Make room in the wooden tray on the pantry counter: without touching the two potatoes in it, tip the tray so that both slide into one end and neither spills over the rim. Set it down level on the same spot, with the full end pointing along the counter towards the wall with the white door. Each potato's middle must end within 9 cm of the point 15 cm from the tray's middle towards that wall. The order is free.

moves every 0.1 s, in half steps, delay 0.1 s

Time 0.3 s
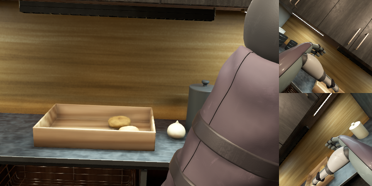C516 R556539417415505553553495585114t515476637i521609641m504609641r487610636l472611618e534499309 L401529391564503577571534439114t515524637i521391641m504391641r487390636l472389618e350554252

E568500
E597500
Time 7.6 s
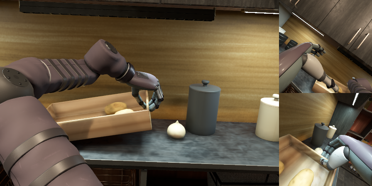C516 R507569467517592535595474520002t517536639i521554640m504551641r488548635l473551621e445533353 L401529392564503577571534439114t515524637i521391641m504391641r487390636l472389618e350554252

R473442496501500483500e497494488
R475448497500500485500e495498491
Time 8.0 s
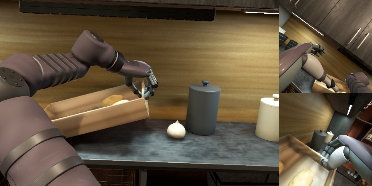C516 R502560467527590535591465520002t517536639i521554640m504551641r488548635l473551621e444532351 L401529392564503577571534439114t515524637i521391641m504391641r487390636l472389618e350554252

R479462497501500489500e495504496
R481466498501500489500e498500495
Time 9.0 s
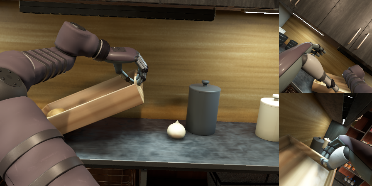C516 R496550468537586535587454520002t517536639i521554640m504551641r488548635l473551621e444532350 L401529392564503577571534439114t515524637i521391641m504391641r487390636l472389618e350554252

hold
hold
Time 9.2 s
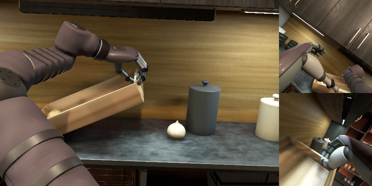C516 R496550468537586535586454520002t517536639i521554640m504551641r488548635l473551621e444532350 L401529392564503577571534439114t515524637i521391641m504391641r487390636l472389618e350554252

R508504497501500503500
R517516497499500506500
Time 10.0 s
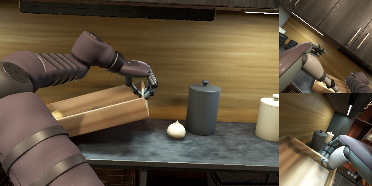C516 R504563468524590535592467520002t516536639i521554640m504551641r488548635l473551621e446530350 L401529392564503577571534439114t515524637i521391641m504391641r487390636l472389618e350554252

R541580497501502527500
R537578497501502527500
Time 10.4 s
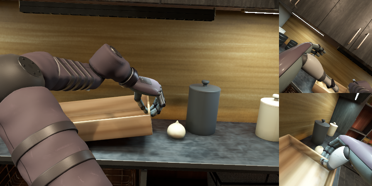C516 R510578468509593535597483520002t516536639i521554640m504551641r487548635l473551621e451527354 L401529392564503577571534439114t515524637i521391641m504391641r487390636l472389618e350554252

R524566496499500522500
R521560497500500520500
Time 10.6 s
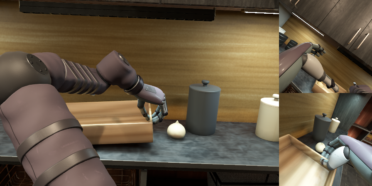C516 R511585468503594535597490520002t516536639i521554640m504551641r487548635l473551621e453526355 L401529392564503577571534439114t515524637i521391641m504391641r487390636l472389618e350554252

R517548497500500515500
R514540498500500513500e521488512
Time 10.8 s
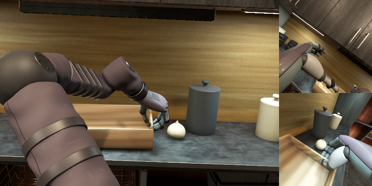C516 R512588468499594535598494520002t516536639i521554640m504551641r487548635l473551621e454525356 L401529392564503577571534439114t515524637i521391641m504391641r487390636l472389618e350554252

R511528496500500509500e516490508
R510528498
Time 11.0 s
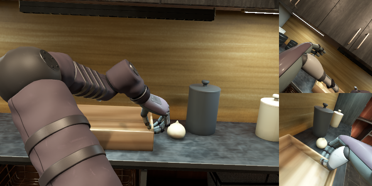C516 R513591468495593536598497520002t516535639i521554640m504551640r488548635l473551621e457524357 L400529391564503577571534439114t515524637i521391641m504391641r487390636l472389618e350554252

R508522497498502504500t497524490m500492496r500499500
hold
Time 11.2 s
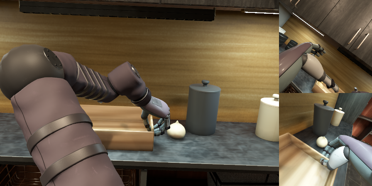C516 R513592468494593535598498521002t516535639i521553640m504550640r488548635l473551621e457524357 L401529391564503577571534439114t515524637i521391641m504391641r487390636l472389618e350554252

hold
hold
hold
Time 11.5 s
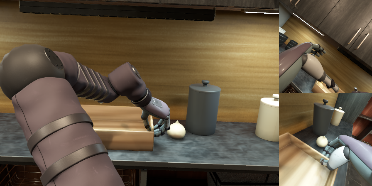C516 R513592468494593536598499520002t516535639i521553640m504550640r487548635l473551621e457524357 L401529391564503577571534439114t515524637i521391641m504391641r487390636l472389618e350554252

Rt498513496i499495498m500496498
Rt500501500i500500501m500499500r501500500
R506506496t500498500i500502500m500502500r500502500l500502500
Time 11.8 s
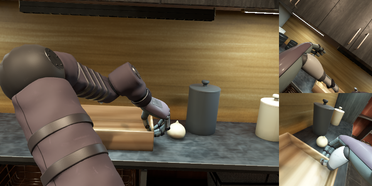C516 R513593468494593535598499520003t516534640i521554640m504550640r488548635l473551621e457524357 L401529391564503577571534439114t515524637i521391641m504391641r487390636l472389618e350554252

R505500498t500497500i500504500m500505500r500505500l500505500
R504484497t499489499i500511500m500512500r500509499l500512500
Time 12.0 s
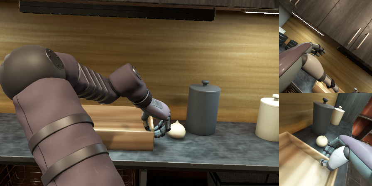C516 R513593468494593535598499520006t516532640i521554640m504551640r488549635l473552621e457524358 L401529392564503577571534439114t515524637i521391641m504391641r487390636l472389618e350554252

R504464495t499475499i500520501m500521501r500522500l500525500
R505436489t499475499i500519500m500516500
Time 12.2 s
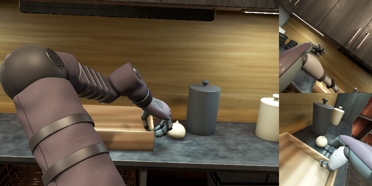C516 R514591467494594535598499519028t516521640i521565641m504563640r488559635l473565621e458523357 L401529392564503577571534439114t515524637i521391641m504391641r487390636l472389618e350554252

R509414480t499486500i500511500m500513500r500513501
R517400464r500509501l500505500
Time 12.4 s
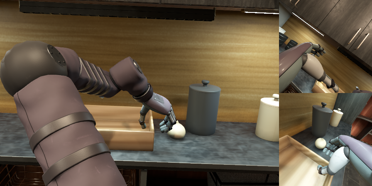C516 R514587467494594535598499519051t515507639i521575640m504571640r488570635l473576621e458522356 L401529392564503577571534439114t515524637i521391641m504391641r487390636l472389618e350554252

R528400445t500501500
R537414425r500504500l500502500
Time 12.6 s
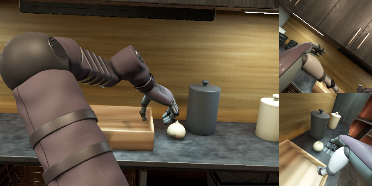C516 R515578464494593535598499520054t515507640i521576640m503576640r488575636l473579621e460519353 L401529392564503577571534439114t515524637i521391641m504391641r487390636l472389618e350554252

R544430410
R548452403
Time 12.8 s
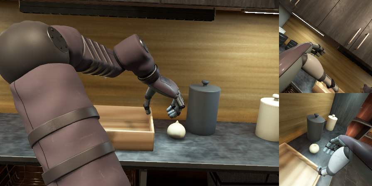C516 R519570455494593535598499520054t515507639i521576641m503576640r488577636l473580621e462512344 L401529391564503577571534439114t515524637i521391641m504391641r487390636l472389618e350554252

R546468407e518464420
R537482425e514472436
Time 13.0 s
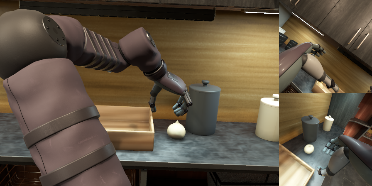C516 R523566447494593535598499520054t515507639i521576641m503576640r488577636l473580621e463509337 L401529391564503577571534439114t515524637i521391641m504391641r487390636l472389618e350554252

R528490445e510482454
R517496468e503492475
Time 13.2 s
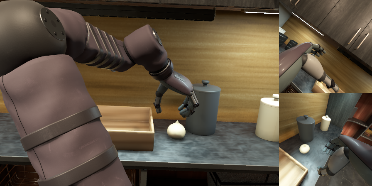C516 R525565443494593535598499520054t515507639i521576641m503576640r488577636l473580621e464508334 L401529391564503577571534439114t515524637i521391641m504391641r487390636l472389618e350554252

Re501498489
hold
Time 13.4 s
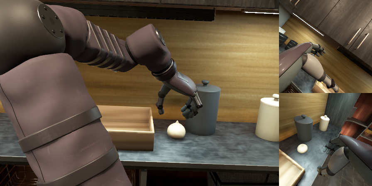C516 R526565440494593535598499520054t515507639i521576641m503576640r488577636l473580621e465507331 L401529391564503577571534439114t515524637i521391641m504391641r487390636l472389618e350554252

hold
hold
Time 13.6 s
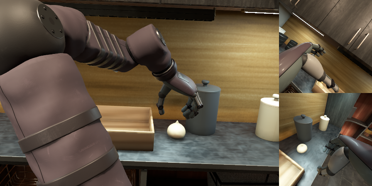C516 R526565440494593535598499520054t515507639i521576641m503576640r488577636l473580621e465507331 L401529391564503577571534439114t515524637i521391641m504391641r487390636l472389618e350554252

hold
R503498499
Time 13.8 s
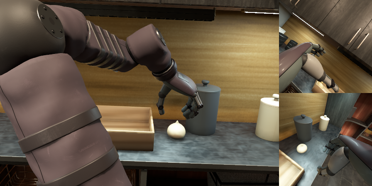C516 R526565440494594535598499520054t515507639i521576641m503576640r488577636l473580621e465507331 L401529391564503577571534439114t515524637i521391641m504391641r487390636l472389618e350554252

hold
hold
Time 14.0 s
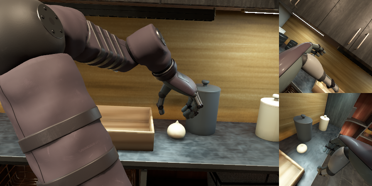C516 R526565440494594535598499520054t515507639i521576641m503576640r488577636l473580621e465507331 L401529391564503577571534439114t515524637i521391641m504391641r487390636l472389618e350554252

hold
hold
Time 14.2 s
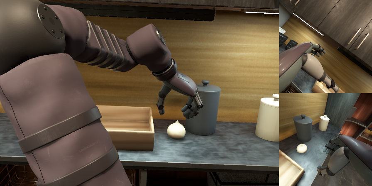C516 R526565440494594535598499520054t515507639i521576641m503576640r488577636l473580621e465507331 L401529391564503577571534439114t515524637i521391641m504391641r487390636l472389618e350554252

done
